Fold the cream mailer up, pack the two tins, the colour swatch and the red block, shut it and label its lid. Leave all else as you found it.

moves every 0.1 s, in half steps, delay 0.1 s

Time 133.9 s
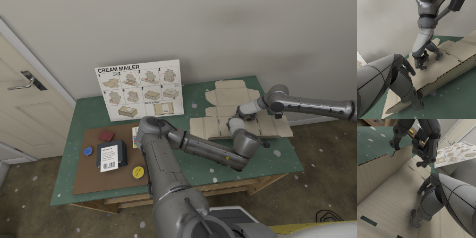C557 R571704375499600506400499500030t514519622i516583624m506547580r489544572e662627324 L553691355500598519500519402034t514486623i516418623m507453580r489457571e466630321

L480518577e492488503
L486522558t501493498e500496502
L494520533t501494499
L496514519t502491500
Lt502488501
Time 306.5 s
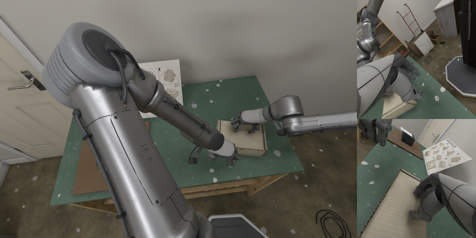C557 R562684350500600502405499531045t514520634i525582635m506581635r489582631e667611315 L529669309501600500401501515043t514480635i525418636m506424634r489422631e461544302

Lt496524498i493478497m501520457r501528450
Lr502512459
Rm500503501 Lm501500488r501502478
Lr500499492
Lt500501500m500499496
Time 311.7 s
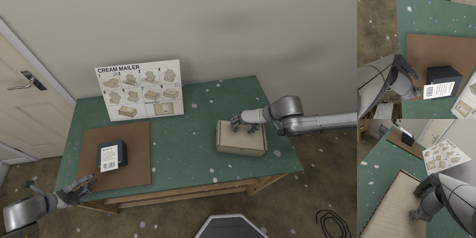C557 R562683350499600502405499531046t514520634i525582635m507583636r489582631e667611314 L395681297566526571517403519014t515471634i517428635m507453580r489456571e408574227

Rm500497499 L523502528t501494500i500504500
L528504535t501494500
L528506533500502500500t501495500i500504500
Rm500501500 L528508531t501496500i500504500
Rt500499500 L527506527t501496500i500504500
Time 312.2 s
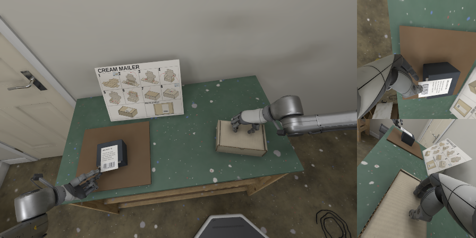C557 R562684350500600501405499531044t514521634i525582635m507580635r489582631e667610315 L401683304566525570517403519004t516463634i517433635m507453580r489456571e408576231

Rm500502501 L518502516t501496500i500504500
Lt501496500i500504500
Rt500499501m500502501 Lt501496500i501504500
Rm500503501 L502498498t501496500i501505500
Lt501496500i501505500
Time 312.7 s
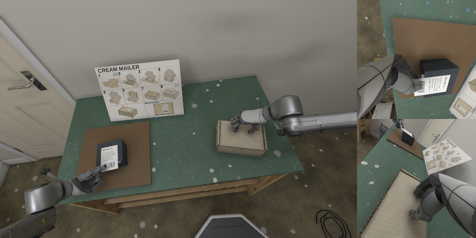C557 R562684350500600502405499531044t514521634i525582635m506580635r489582631e667611315 L404684307566525570517403519000t517458634i517439635m507453580r489456571e407576231

Rt500498500m500503501 Lt500501500i500505500
Lt500497499i500502499
Lt501492497i501506497m500500498r500500498
Lt502487495i502509495m500500496r500500497
Rm500503501 Lt501486495r500500497
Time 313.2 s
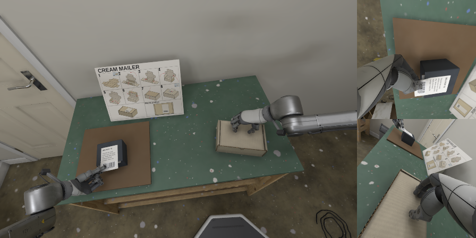C557 R562683350500600502405499531045t514520634i525582635m506581635r489582631e667611315 L403684307566525570517403519000t517458635i518444636m507453580r489456571e407576231

Lt502485496i502510496m500500497r500500497
Rt500498500m500503501 Lt501488497i502512496m500500497r500500497
R504502498t500500501i500499501m500500501r500499500 L502496498t501489497m500500497r500500497
R504484500500496500500t501504500i500496500m500496500r500496500 L504486496t501489496i501513495m500500497r500500497
R506460501500492500500i500495500m500495500 L503472492t501489496m500500497r500499497
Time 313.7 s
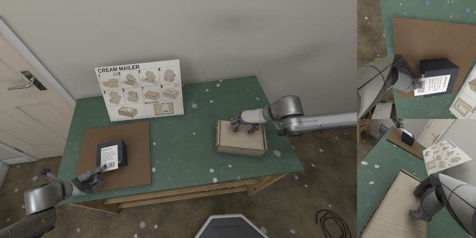C557 R562683350500600502405499531045t514521634i525582635m506582635r489582631e667611315 L404683307566525570517403519000t518454635i519442636m507453574r489456566e407576231

R511446505500490500500t501505500i500494500m500494500r500496500e501436510 L504454483t501489496m500500497r500499497
R515446508500488500500t501504500i500495500m500496500r500496500 L510444481
R520450516500488500500t500508498i499496499m500498499r500496500 L527454491t501488496i502512496m500499497r500499498
R525456523500490500500t502525492i498487496m500492497 L551470507500504498500t501489496
R527462529498490500500t500499500i500500501m500499500 L579470520500506496500t501489496r500499499
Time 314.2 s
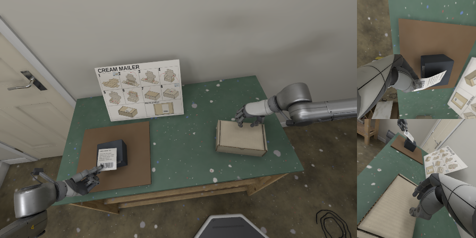C557 R565670353499600502402499521027t515530633i524573635m506574635r489575631e669593316 L408672305566526570517403519000t518454635i518443636m507452569r489455561e409568223

R527468529498492500500t500506499i500495500m500497500 L601466525499508494500t501488496i502512495r500499499
R518480516500494500500t498487504i501506502m500503502 L611464526499508494500t501488496
Rm500502501 L607468523500508496500t501488496
L566480511t500488496
R502498498 L522492502500502498500t500489496
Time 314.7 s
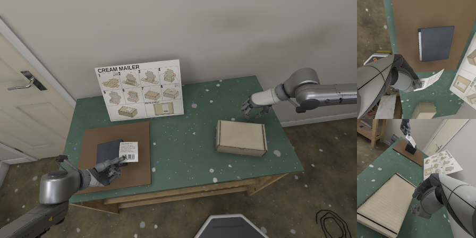C557 R570665358499600501401499515025t515531634i525572635m506573635r489574631e670589315 L433665311571524566515403519000t518454635i518443636m507452568r489454560e410565220

Lt500489496
Lt500489496
Lt500489496
Lt500489496
R504500498 Lt500489496
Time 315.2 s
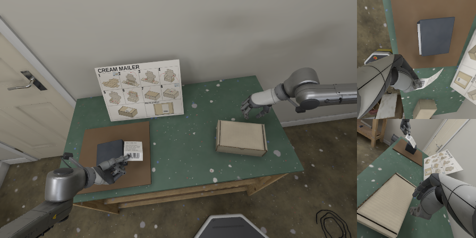C557 R570665358499600501401499515029t515528634i525573636m506573635r489574631e669589316 L435664311572523566514403519000t518454634i518443636m507452568r489454560e410565220

R506500497 L504498498t500489496
Lt500489496
Lt500489496
Lt500489496
Lt500489496
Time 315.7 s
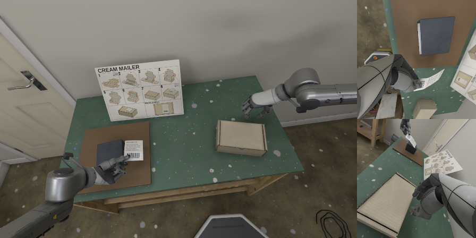C557 R570665358499600501401499515029t515528634i525573636m506573635r489574631e670589315 L435664311572523566514403519000t518454634i518443636m507452568r489454560e410565220

L520496502500502500500t500489496
L566492513500504498500t500489496
L605488523500506496500t500489496
L620490527500508496500t500489496
L620494527498508496500t500489496
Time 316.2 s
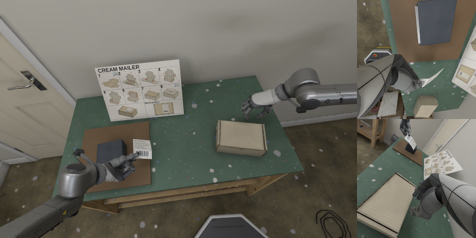C557 R570665358499600501401499515029t515528634i525573636m506573635r489574631e670589315 L448663314574522564513403519000t518454634i518443636m507452568r489454560e410566223

L615494526497508494500t500489496
L615492526499508494500t499489496
L617494525500508496500t499489496e501522582
L620494527498508496500t499489496
L618492527498508496500t499488496
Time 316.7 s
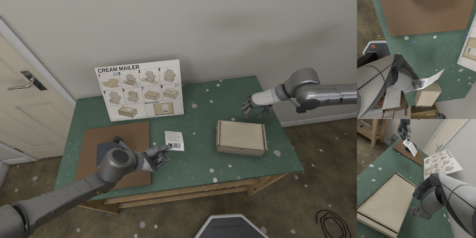C557 R570665358499600501401499515029t515528634i525573636m506573635r489574631e670589315 L481662321579520558510402519000t518454634i518443636m507452568r489454560e409573238

L617496525498508496500t499488496
L617500525498508496500t499489496
L617504525498506496500t499489496
L615510526498506496500t499489496
L615518526498508496500t499489496
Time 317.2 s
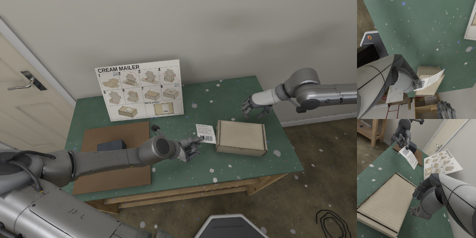C557 R570665358499600501401499515029t515528634i525573636m506573635r489574631e670589315 L513662329584518552508402521000t518454634i518443636m507452568r489454560e417575270

L615522526498508496500t499489496
L615524526498508496500t499489496
L615524526498506496500t499489496e582540592
L605522523500506496500t499489496e576542574
L580518515500504498500t499489496
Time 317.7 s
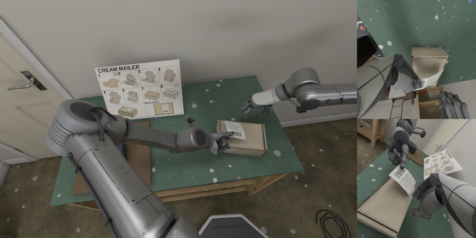C557 R570665358499600501401499515029t515528634i525573636m506573635r489574631e670589315 L548668337588515544505403523000t518454634i518443636m507452568r489454560e443584304

L553510510500502498500t499489496
L525502503t499489496
L504500500t499489496
Lt499489496
Lt499489496
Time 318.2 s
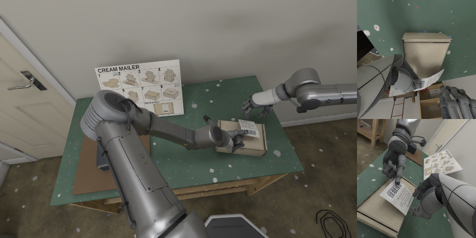C557 R570665358499600501401499515029t515528634i525573636m506573635r489574631e670589315 L558671339589514543504403523000t518454634i518443636m507452568r489454560e449586308

Lt499489496
Lt498489496
L498500498t498489496
Lt498489496
Lt498489496
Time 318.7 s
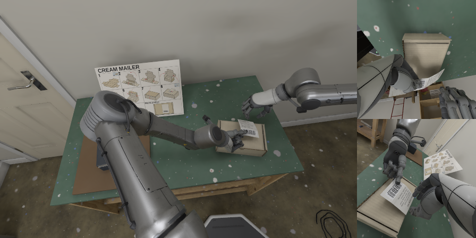C557 R570665358499600501401499515029t515528634i525573636m506573635r489574631e670589315 L558671339589514543504403522000t518454634i518443636m507452568r489454560e449586308

Lt498489496
Lt498489496
R500500496 Lt498489496
R495522494 L500506498t498489496
R489550493 L502516498t498489496
R487564491e481538510 L502520498t498489496
R487564491 L502518498t498489496
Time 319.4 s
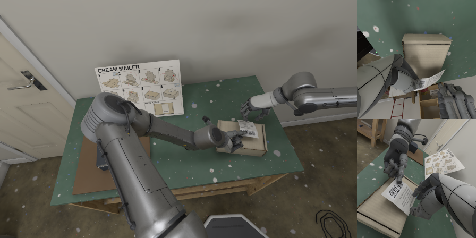C557 R569671357499600501401499515029t515528634i525573636m506573635r489574631e669593316 L558673339589514543505403522000t518454634i518443636m507452568r489454560e449588308

R491548493 L502512498t498489496
R495530494 Lt498489496
R500520496 Lt498489496i502513495
R500518496 Lt498489496
R502514496 Lt498489496
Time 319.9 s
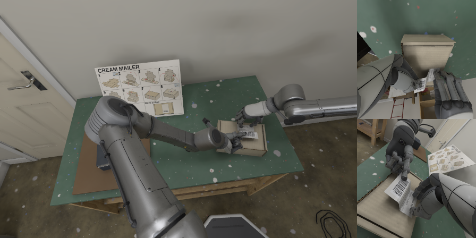C557 R567683356499600501401499515029t515528634i525573636m506573635r489574631e666600317 L558676339589514543504403523000t518455634i518443636m507452568r489454560e449591308

Lt498488496i502513495
Lt498488496
Lt498488496
Lt498488496
Lt498488496
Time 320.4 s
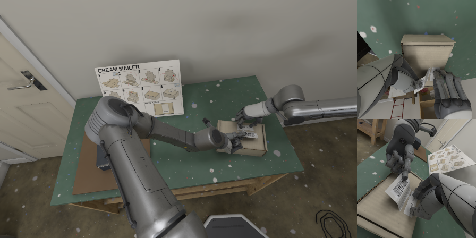C557 R567683356499600502401499515029t515528634i525573636m506573635r489574631e666601317 L558676339589514543505403523000t518455635i518443636m507452568r489454560e449591309

Lt498490496i502511496
Ri500501500m500501500 Lt499496499i501505499
Lt500501500i500499500
hold
Lt500501500
Li500499500
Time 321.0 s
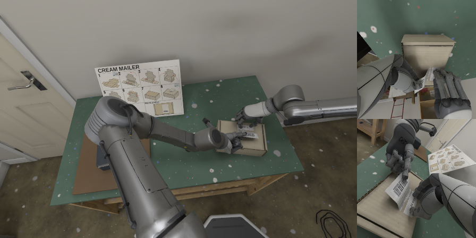C557 R567683356500600502401499515030t515528634i525574635m506574635r489574631e666600317 L558676339589514543504403522000t517456635i518441636m507452568r489454560e449591308

Lt500502500i500498500
Lt499507499i499493499m500500502r500501502
Rt500499501 Lt498509499i498489499r500501505
Li498490499m500501507r500503507
Li499493499m500501504r500502507
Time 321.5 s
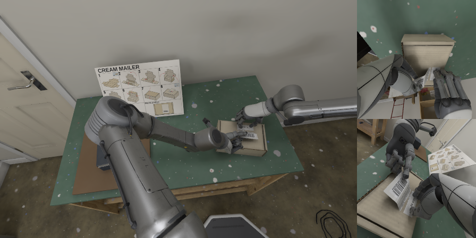C557 R567683356499600502401499515030t515528634i525574635m506574635r489574631e666600317 L558676339589514543504403522003t516462634i517435635m507452570r489455562e449591308

Li499497500m500503505r500501505
Lm500501504r500500503
Rt500498500 Li500501500m500501504r500500502
Li500503500
Rm500499500 Li500504500m500499502
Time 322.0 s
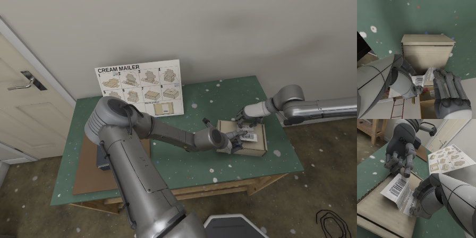C557 R567683356500600502401500515030t515528634i525574635m506574635r489574631e666600317 L558676339589514543504403522009t516466634i516427635m507454577r489457570e449591308

Ri500499500 Li500504500
Li500503500
Li500503500m500499501
hold
hold
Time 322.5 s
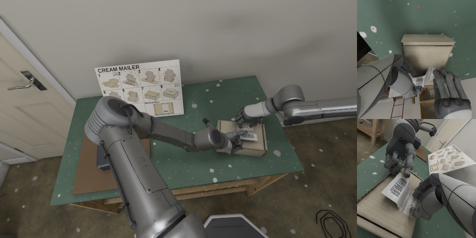C557 R567683356499600502401499515030t515527634i525573635m506573635r489574631e666601317 L558676339589514543504403522007t516466634i516432635m507453580r489457571e449591308

Li500501500
Rm500500501 L500500496
L493496471
Ri501500500 L485490439
Ri500501500 L472484425i500501500
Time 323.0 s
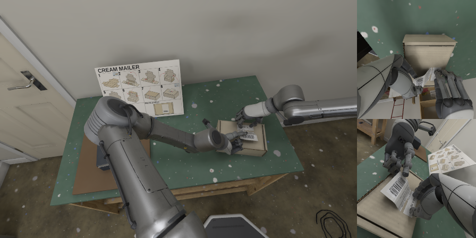C557 R567683356499600502401499515030t515527634i525573635m506573635r489574631e666601317 L557676337589514543504403523007t516466634i516432635m507453580r489457571e449590308

Rm500501500 L462482426
R501498494 L456478432
R501486488 L453476437
R497482468t500500501 L449474437
R494488444t500501500 L451474437
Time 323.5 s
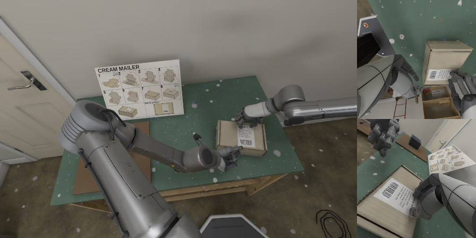C557 R567682356499600501401499515031t515527634i525574635m506574635r489574631e666600317 L546670318589514543505403522007t516466634i517433635m507453580r489457571e438584300

R494502448 L467482455
R497516470
R501522490
R502516500
R502498496
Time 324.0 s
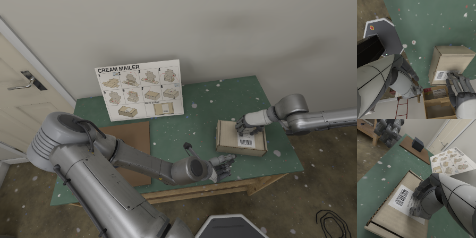C557 R566683346499600501401499515030t515528634i525574635m506574635r489574631e669604315 L539667310589514543504403522007t516466634i517433635m507453580r489457571e431581291

R501484490
R497480468
R494488446
R495504450 L502498496
R497516472
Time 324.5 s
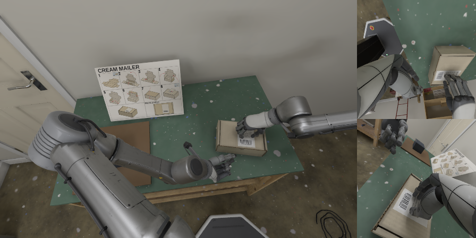C557 R565681339499600502401499515030t515528634i525574635m506574635r489574631e672607313 L539667309589514543504403523007t516466634i517433635m507453580r489457571e430581291

R497520488
R500514496
R502508498
hold
hold
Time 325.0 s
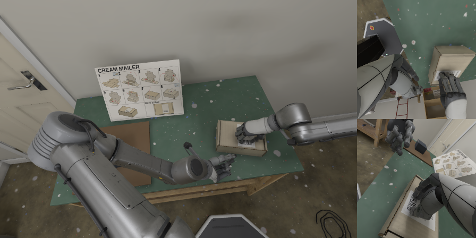C557 R564684337500600502401499515031t515527634i525574635m506574635r489574631e671609313 L539667309589514543504403522007t516466634i517433635m507453580r489457571e430582291

hold
R508466495t499497500i500503500m500503500r500503501e506468501 L488490497t500503500i500496500
R517428490t499492500i500506500m500508500r500507501e520434498 L473482495t499506500i500493500
R538418482t498490500i500509500m500510500r500510500e540432482 L467478492500500500500t499509500i500490500
R561434473t499491500i500509500m500509500r500509500e555438466 L467478490t498511500i499489500
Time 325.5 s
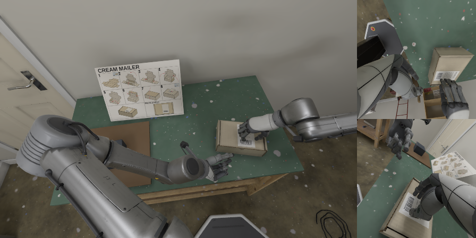C557 R568672335499600502401499515044t514521634i525580635m506581635r489581632e676599311 L534664309589514543504403523016t515472634i517427635m507453580r489457571e426578285

R579452469r500506500 L469478491t498511500i499490500
R589470466m500502500 L471478493t499507500
R591478466 L471478495i500497500
R591480466 L469480495
R591478466 L467480494
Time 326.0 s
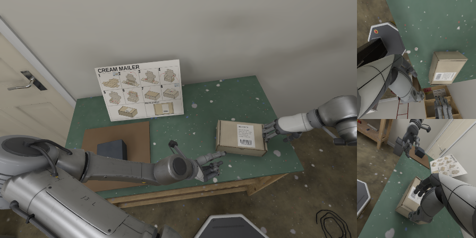C557 R589664327499600502401498515054t513516634i525586635m506586635r489587632e691588297 L526659308589514543505403523031t513482634i516417635m507453580r489457571e420574274

R583478467 L469480493
R550486478 L483486496
R519496492
hold
hold
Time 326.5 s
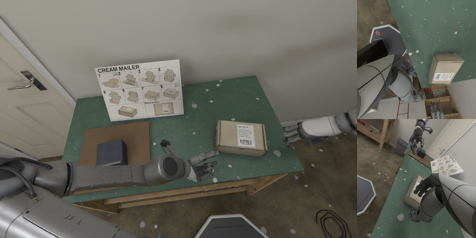C557 R603661322499600502401499515054t513516634i525586635m506586635r489587632e702579282 L521656307589514543504403523031t513482634i516417636m507453580r489457571e415572264

hold
L499498494
R499498494
R498498496
R498498498
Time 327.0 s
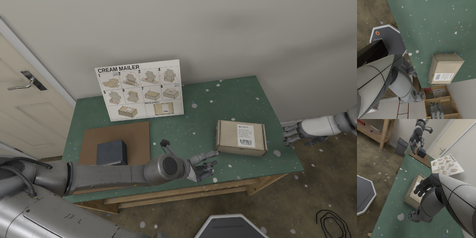C557 R603661321499600501401499515054t513516634i525586635m506586635r489587632e701579282 L521656307589514543504403523031t513482634i516417636m507453580r489457571e415572264

hold
hold
hold
hold
hold
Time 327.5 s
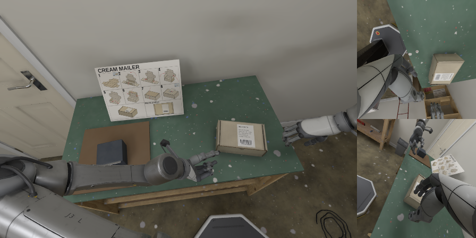C557 R602661322499600501401499515054t513516634i525586635m506586635r489587632e701579282 L521656307589514543504403523031t513482634i516417636m507453580r489457571e415572264

hold
hold
hold
hold
